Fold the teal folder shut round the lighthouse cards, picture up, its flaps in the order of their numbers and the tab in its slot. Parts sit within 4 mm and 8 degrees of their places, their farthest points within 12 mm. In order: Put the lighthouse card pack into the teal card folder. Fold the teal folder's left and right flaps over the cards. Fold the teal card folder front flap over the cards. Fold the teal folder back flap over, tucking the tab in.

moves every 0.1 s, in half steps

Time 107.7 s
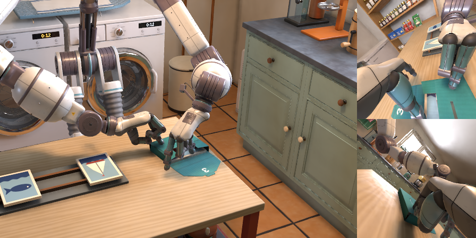C529 R489728622567575503571436529000t530554600i525562654m508554593e343639615 L506728600494600501551503586077t514509652i530378654m509446583e534700730

L488502492496500502500
L492500493
L497500497499500502500
hold
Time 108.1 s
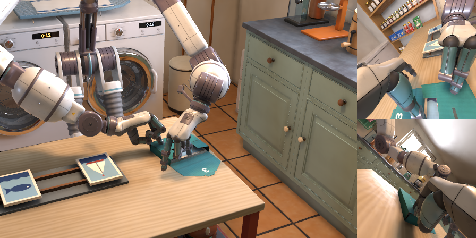C529 R489728622567574503571436529000t530554600i525562654m508554593e343639615 L504728599493600499551505586077t514509652i530378654m509446583e533700729

hold
L507500492
L510502485
L510504485
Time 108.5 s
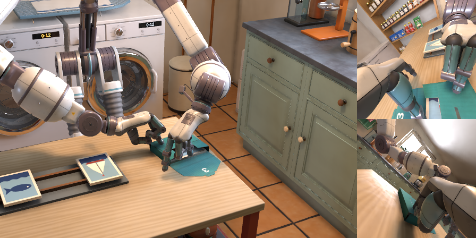C529 R489728622567575503571436529000t530554600i525562654m508554593e343639615 L505728597493600498551505586077t514509652i530378654m509446583e533700728

L509508489
L505510494
R500502500 L504514495
R501506498 L501516498
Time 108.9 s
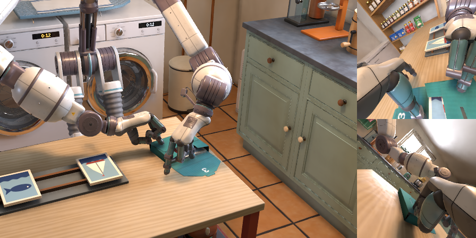C529 R489728622567574503571436529000t530554600i525562654m508554593e343639615 L507730596493600499551505586077t514509652i530378654m509446583e532700727

R501508498 L501512498
R503508497 L498506499
Ri499504500
R504508495 L500504500
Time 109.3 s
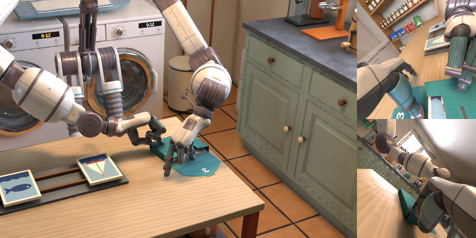C529 R489728622567574503570435529000t530554600i525562654m508554593e344640615 L507732596493600499551505586078t514510652i530378654m509446583e532700727

R505506494
R507506492 Lt501500500
R506506490
R506506490
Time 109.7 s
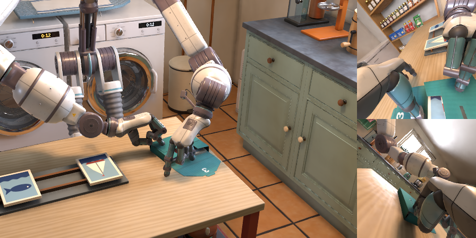C529 R490728621567574503570435529000t530554600i525562654m508554593e345639615 L507732596493600499551505586078t514510652i530378654m509446583e532700727

R506506490
R508506491
R506506490
R505506491
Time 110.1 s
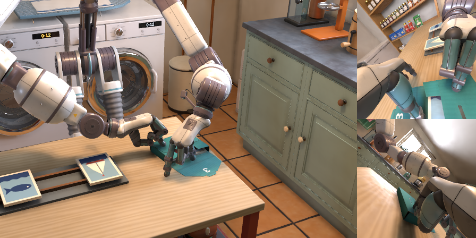C529 R491728620567574504570435529000t530554600i525562654m508554593e346639615 L507732596493600499552505586078t513510652i530378654m509446583e532700727

hold
hold
hold
L501486498
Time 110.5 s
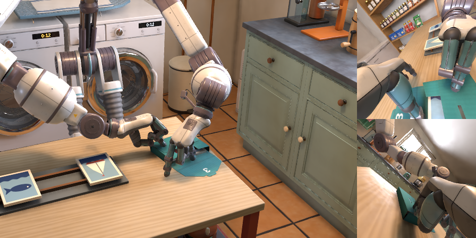C529 R491728620567574504570435529000t530554600i525562654m508554593e346639615 L507732596493600499552505585078t513510652i530378654m509446583e532700727

L501470498
L501468498500496500500
L503478503501492498500
L509486508507478495500
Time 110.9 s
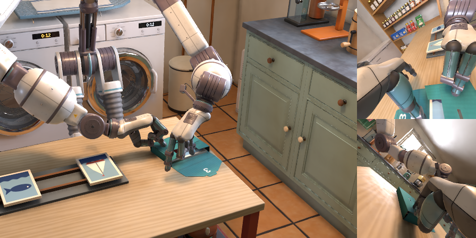C529 R491728620567574503570435529000t530554600i525563654m508554593e346639615 L507726596494600499548504588078t515510652i530378654m509446583e533699727

L515488516511464494500
L519494521513454490500
L519498524516450490500
L515500526515454492500
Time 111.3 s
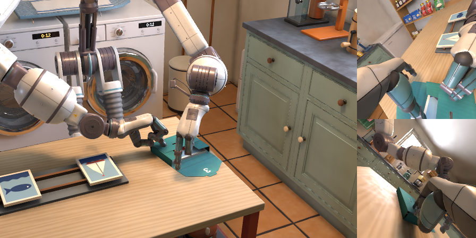C529 R491728620567574503571435529000t530554600i525563654m508554593e346639615 L511725601498600508517492598078t515510652i530378654m509446583e533700730

Ri499503500 L509502526514458493500
L506508529514464493500
L502514531514470496500
L499518523510480498500
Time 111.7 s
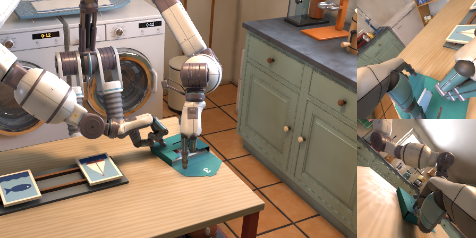C529 R491728620567574503570435529000t530554600i525563654m508554593e346639615 L512727608498599517492483598078t515510652i530378654m509446583e531702731

L500518513506490500500
L499514504
L499514502
hold
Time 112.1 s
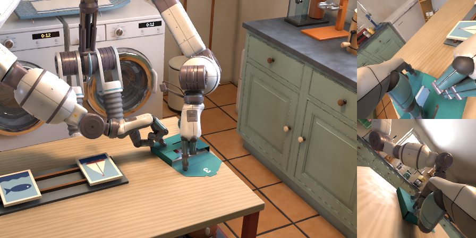C529 R491728620567574503571435529000t530554600i525562654m508554593e346639615 L512729609498598518490482598078t515510652i530378654m509446583e530704732

L500506500
Li500500501
Li500502501
Ri499502500 Li500503501
Li500502501
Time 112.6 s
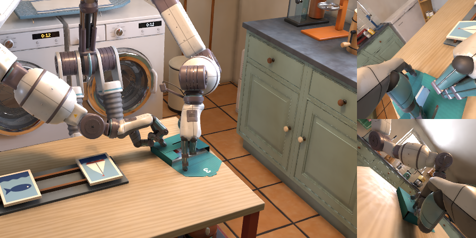C529 R491728620567574503571435529000t530554600i525562654m508554593e346639615 L512729609498598517490483598077t515510652i530378655m509446583e530704733

L500506500503500500500
R503498500 Li500501500
R505490504497500500500 L500508500506500500500i501496498
R504486511496498499500 Li501494498
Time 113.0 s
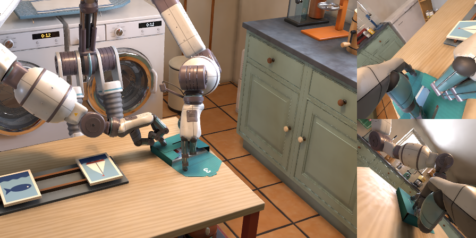C529 R491727620567574503570436530000t530554600i526561654m508554593e346639615 L512729609498598518490482598078t515510652i530378655m509446583e530704732

R501484517496496499500i499502500 L500508500i501494498
R495490527494494500500i500500501
R490494539492492501500i500499500e490490499 Li500496498
R486500546490490499500i500499500e489494501 Li500498499
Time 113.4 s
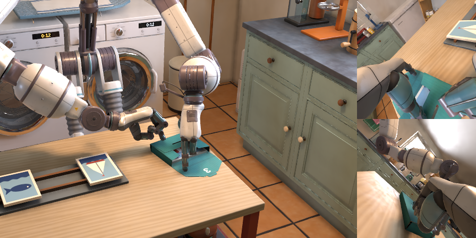C529 R490725627567574502569437536000t530555600i526561654m508554593e344638615 L512729609498598518490481598079t515510652i530376653m509446583e530704732

R486502546489488498500i500499500e492496501 Li499500500
R492508540490490499500 Li499504502
R495516533490490499500 Li499506502
R500524521
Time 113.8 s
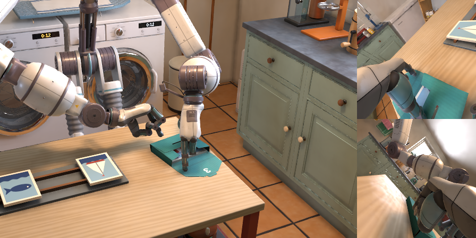C529 R488727635568574501565440546000t530555600i526561654m508554593e343638615 L512729609498598518490482598078t515510652i530377655m509446583e530704732

R505526512497496500500
R507524504
R507518498
R508512494
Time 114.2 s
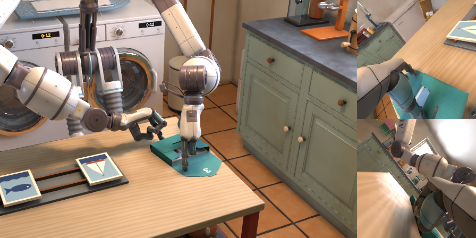C529 R489731636567574501565440547000t530555600i526561654m508554593e345641616 L512729609498598518490482598078t515510652i529378655m509446583e530704732

R509504489
R508502488
R506500490
R507502492
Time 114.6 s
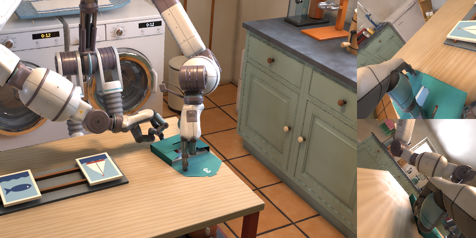C529 R491732634567574501565440547000t530555600i526560654m508554593e347641615 L512729609498598518490482598078t515510652i529378655m509446583e530704732

R507500492i500499500 Li501500500
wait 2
Ri500499500
hold
Li500502501
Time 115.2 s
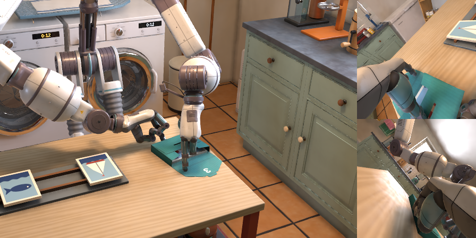C529 R491732634567574501565440547000t530555600i526560654m508554593e348641615 L512729609498598518490482598078t515510652i530377654m509446583e530704732

L500508500503500500500i500503501
L500508500500500500500i499504501
R498498499i500498499 Li499504501
R497492500 L500508503500500500500
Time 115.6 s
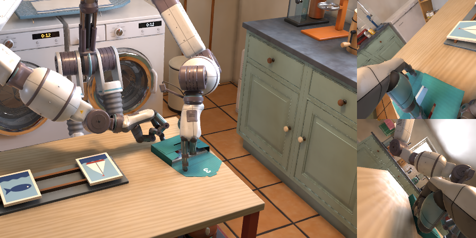C529 R491731633567574501565440547000t530555600i526558653m508554593e348641615 L512729609498599517490483598078t515510652i530378655m509446583e530704733

R494484500502500501500i500499500
R494480500504500501500 Li500501499
R495476490507502501500i500501500 Li500498499
R496478480511502502500 Li500497498
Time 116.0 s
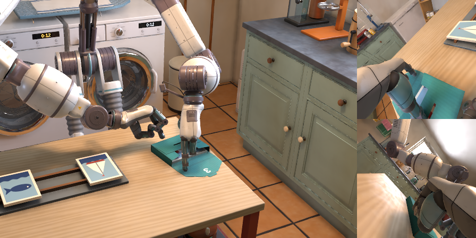C529 R490727633567574503566439544000t530555600i526558653m508554593e346638615 L512729609498599517489483598078t515511652i530377654m509446583e530704733

R499482467513502503500i500501500 L500506500i501498499
R503490463513502503500i500498500
R508498454516502503500e533472489 Li500503501
R512502449516502503500i500499500 Li500506502
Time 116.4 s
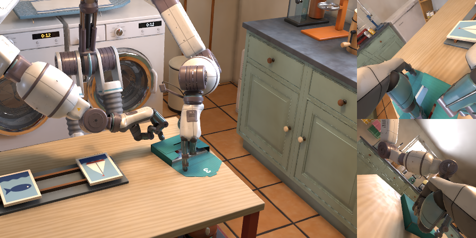C529 R490725625565575510568436537000t530555600i526558653m508554593e350632613 L512729609498599517489483598079t515511652i530377654m509446583e530704733

R512504452513502503500
R509510465509502502500i500501500 Li500506502
R506512481506502500500 Li500506502
R502516491504500501500 Li500505502
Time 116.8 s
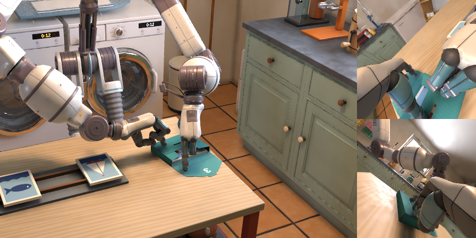C529 R492727619565575514569434532000t530555600i526559653m508554593e356631612 L512729609498599517489483598078t515511652i530379655m509446583e530704733

R501514496502500501500
R503510497i500499500
R501510498i500501501
R500510500i500499500
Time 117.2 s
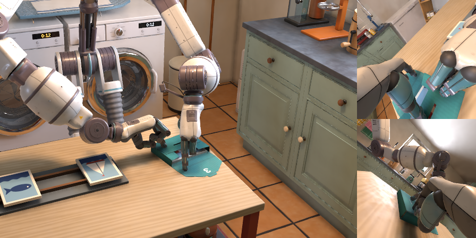C529 R492728618565575515569435532000t530555600i526560654m508554593e357632612 L512729609498599516489483598077t515511652i530380656m509446583e530704733

Ri500501500 Li500494498
R503510500
hold
Li501494497
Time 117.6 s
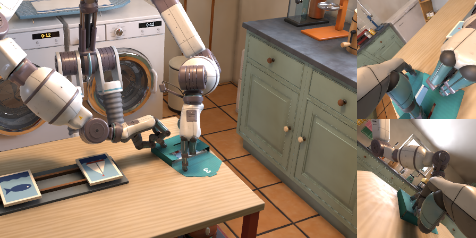C529 R492728618565575515569435532000t529554600i526559653m508554593e357632612 L512729609498599516489483598078t515510652i530376655m509446583e530704733

Ri499502501 Li501494497
Li501496498
Li501500500
Ri500501500 L501496498i500506502
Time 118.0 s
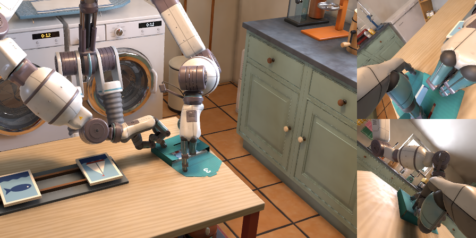C529 R492728618565575515569435532000t529554600i526560654m508554593e357632612 L512729609498599517489483598080t515510652i531373653m509446583e530704733

L501486498
L501482496i499506502
R503510500 L501482490497500500500i499501501
Ri499502501 L495488475490500499500
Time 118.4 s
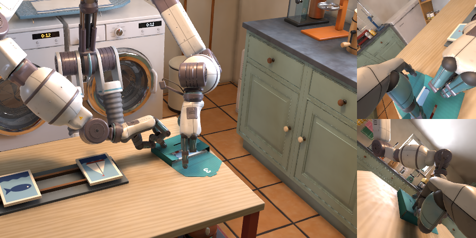C529 R492728618565575515569435532000t529554600i526559653m508554593e357632612 L512726608498599516489484598077t515510652i530379655m509446583e530703732

L490490457484500497500i500499500
L489496451481500497500i500499500
Ri500499500 L491500452483502498500
L495512466486500498500
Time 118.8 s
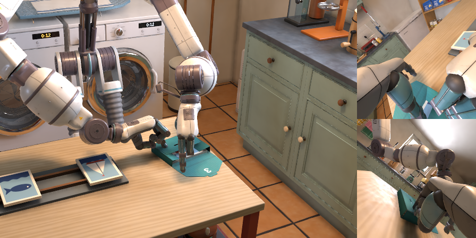C529 R492729618565575515569435532000t530555600i526561654m508554593e357632612 L510725598500600504490496599078t515510652i530377655m509446583e527704729

R502508501 L497520476490500499500
L498524487493500499500
Ri500499500 L501520493
Ri500498499 L501518498
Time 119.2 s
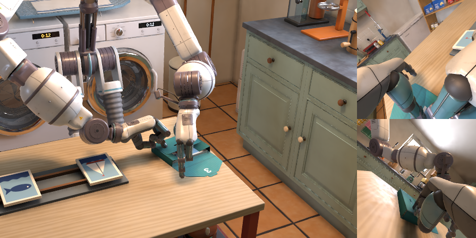C529 R492729618565575515569435532000t530555600i526561654m508554593e357632612 L509729595500600500489500599078t515510652i530377655m509446583e526706730

L502514501
Ri500497499 L500508500
Ri500501500 L501504498
Ri499500500 L503502497500496500500
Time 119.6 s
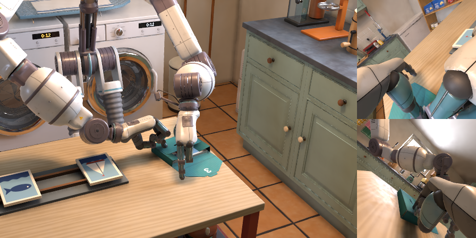C529 R492729618565575515569435532000t530555600i526561654m508554593e357632612 L509730595500600500489500599078t515510652i530377655m509446583e525706730

Ri500499500 L504502495500494500500
Ri500501500 L504502495500494500500
Ri500497499 L504502495500496500500
Ri501496499 L503500497
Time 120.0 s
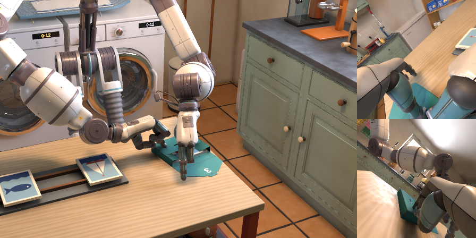C529 R492729618565575515569435532000t530554600i526561654m508554593e357632612 L510730595500600500485500599078t515510652i530377655m509446583e524706730

L504500498
Ri500496499 L504494498
L507486498
L510474498
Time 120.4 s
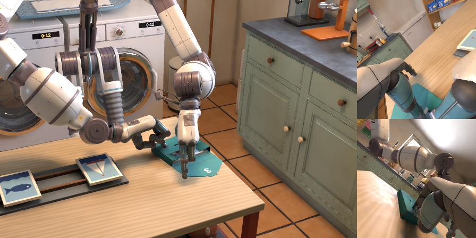C529 R492728618565575515569435532000t530554600i526560654m508554593e357632612 L511728594500600500485500599078t515510652i530377655m509446583e525706729

Ri500496499 L514470499
L511476499
hold
hold
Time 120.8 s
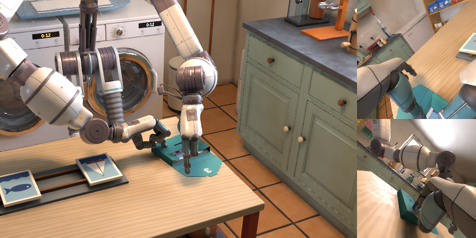C529 R492728618565575515569435532000t530555600i526560654m508554593e357632612 L512724595500600500485500599078t515510652i530377655m509446583e526704728

Ri501495498
hold
Ri501494498
Ri501493498
L500502497
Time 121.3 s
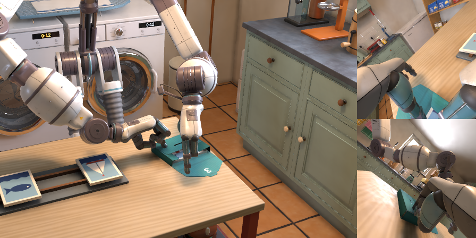C529 R492728618565575515569435532000t530555600i526560654m508554593e357632612 L512724595500600500485500599078t515510652i530377655m509446583e526704728

Ri501495498
hold
hold
Ri501493498 L492508501
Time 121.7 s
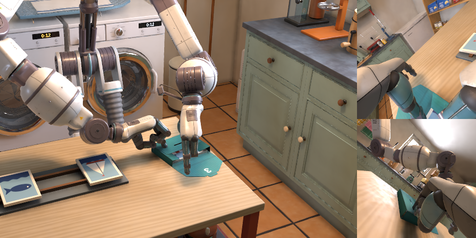C529 R492728618565575515569434532000t530555600i526560654m508554593e357632612 L512724594500600500485500599078t515510652i530377655m509446583e526704728

L482516500
Ri501494498 L480522499
Ri501495498 L486520498
L493520499
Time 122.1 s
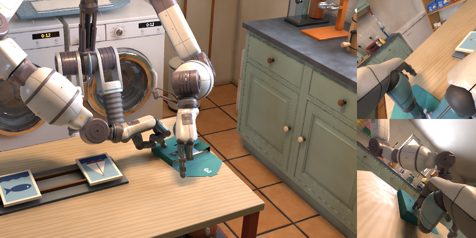C529 R492728618565575515569434532000t529554600i526559653m508554593e357632612 L509728594500600500485500599078t515510652i530377655m509446583e524706728

L496518499
Ri500496499 L498514499
Ri500497499 L498510499
Ri500496499
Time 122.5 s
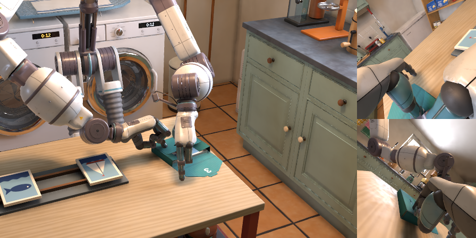C529 R492728618565575515569435532000t529554600i526560654m508554593e357632612 L508731594500600500485500599078t515510652i530377655m509446583e523707729

hold
L500504497
L500504494
L501502493
L501502493
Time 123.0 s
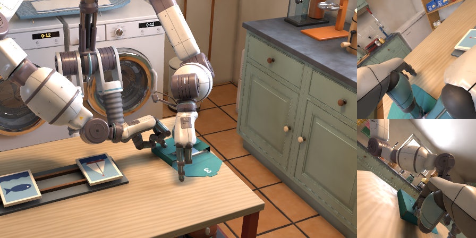C529 R492728618565575515569435532000t529554600i526560654m508554593e357632612 L508731594500600501486499599079t514511652i530377655m509446583e523706728

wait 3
Ri501495498 L501504498
L501506498
hold
Ri500497499 L501506498
L500506497
L501506496
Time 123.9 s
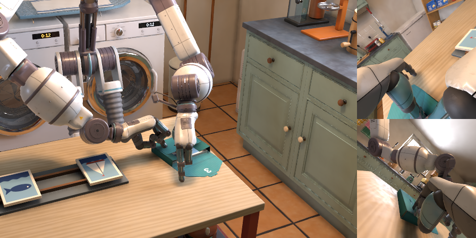C529 R492728618565575515569435532000t529554600i526560654m508554593e357632612 L508731593500600501485499599080t514512652i530377655m509446583e523706728

Ri501496499
L501504496
L501504496
L501504496
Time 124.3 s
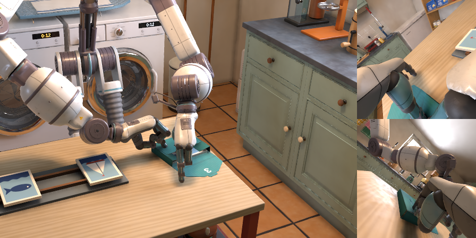C529 R492728618565575515569435532000t530554600i526560654m508554593e357632612 L508731593500600501485499599081t514513651i530377655m509446583e523706727

Ri500495498
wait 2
Ri501493498 L501504496
hold
Ri501494498 L501504496
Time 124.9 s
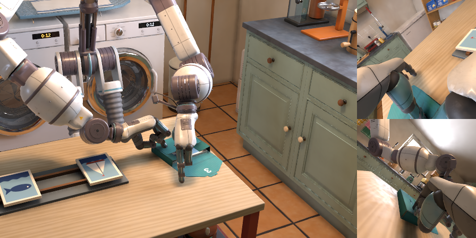C529 R492728618565575515569435532000t530554600i526559654m508554593e357632612 L508731592500600501485499599082t514514651i530377655m509446583e523706727

L502504494
hold
L501504496
L501504496
hold
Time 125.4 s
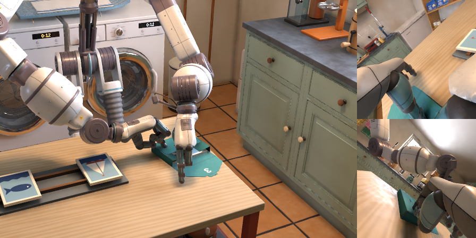C529 R492728618565575515569435532000t529554600i526559654m508554593e357632612 L508731592500600501485499599082t514514651i530377655m509446583e522706726

hold
Ri500495498
L501502498
L501492498
Ri500496498 L501480498
L501470498
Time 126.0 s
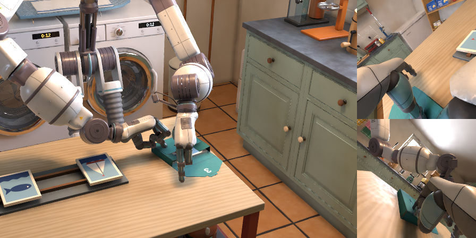C529 R492728618565575515569435532000t529554600i526559653m508554593e357632612 L508729591500600501485499599079t515511652i530377655m509446583e523706726

Ri500496499 L500470500
Ri500497499 L500482500
hold
Ri500496498
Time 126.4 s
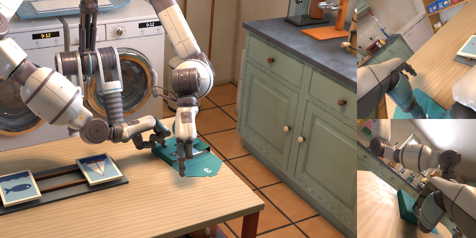C529 R492728618565575515569435532000t530554600i526560654m508554593e357632612 L508725592500600500485500599078t515510652i530377655m509446583e523705725

hold
Ri501494498 L503500500t507497501i492504500m500500510
Ri501495498 L516492506503500500500t507493501i492507500
Ri501494498 L532484515504500501500t505491501i493510500
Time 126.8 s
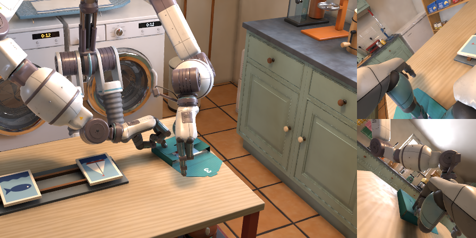C529 R492728618565575515569435532000t530555600i526560654m508554593e357632612 L509724592500600501485499599073t520507653i523381655m509446590e524704725

Ri501495498 L542482518504502501500t502490500i498511500
Ri500496499 L544486519504502501500t500489500i499511500
L545486518504502501500t500489500i500510496
L542488518506500502500t500490498i501510490
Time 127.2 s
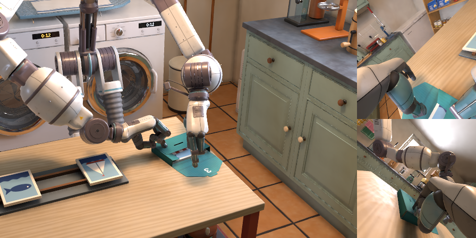C529 R492728618565575515569435532000t529554600i526560654m508554593e357632612 L518721596499600503487496599052t521494653i521395654m509446593e530702728

L542492518507500501500t501490493i501506492
L542496518506502500500t502490487i501504492e529484512
Ri501495498 L544500517506502500500t500497494i501502495
L544502519504502501500t500499496
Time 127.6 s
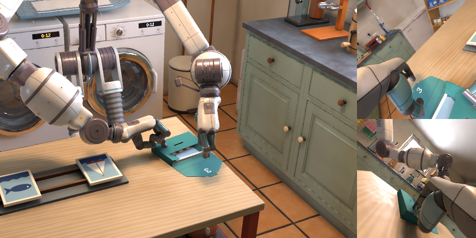C529 R492728618565575515569434532000t530555600i526560654m508554593e357632612 L527719600500600507488493599036t523481643i523403643m509446593e535699730

Ri501494498 L542504518506502502500t500499498i500501500
Ri501493498 L542504518t500498496i500500499
L542506518506500500500
Ri501495498 L544508519506500500500t500500498
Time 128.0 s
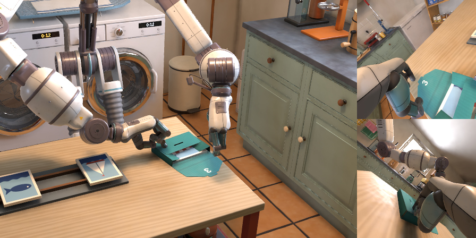C529 R492728618565575515569434532000t530555600i526560654m508554593e357632612 L535720604499599511489489599035t523480640i523404641m509446593e539697733

L544510519504502501500
Ri501495498 L541510517504502501500
Ri501493497 L525510511
hold
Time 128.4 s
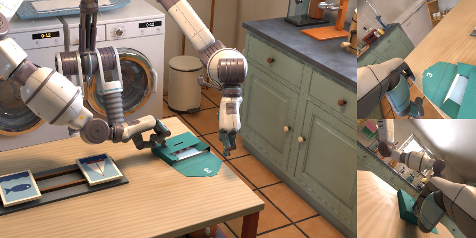C529 R492728618565575515569435532000t530555600i526559653m508554593e357632612 L543722608499599513490486599035t523480640i523404641m509446593e542695735

hold
Ri501494498
L498504499
L498522499
